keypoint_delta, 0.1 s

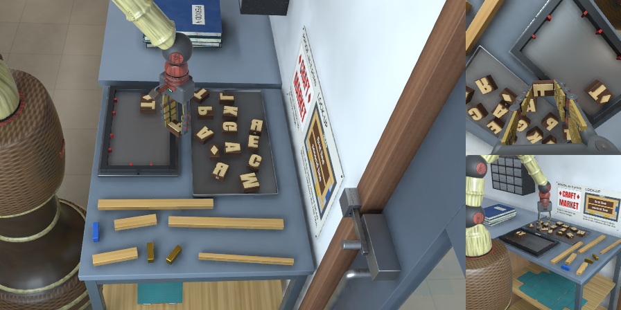R -66 1106 1030, 0 100 -1, -76 1 65, 49. Base. Camera 1197, 7 77 64, 100 -9 0

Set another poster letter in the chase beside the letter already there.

R469499527502502525494500478 B500500500
